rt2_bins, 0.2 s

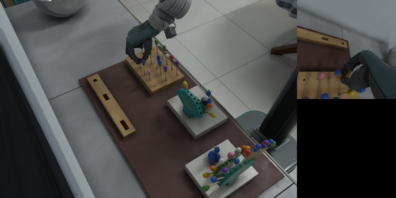R 582 -278 955, 0 2 -100, 87 -50 -1, 5, tips 15 36 125, 24 54 125, 6 58 126, -10 40 66, -21 39 59. Base. Camera 905 301 1585, -32 -52 -79, -85 53 0

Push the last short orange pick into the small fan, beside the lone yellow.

0 128 128 128 128 128 128 255 129 136 124 127 125 127 127 124 127 128 128 126 128 128 126 128 128 128
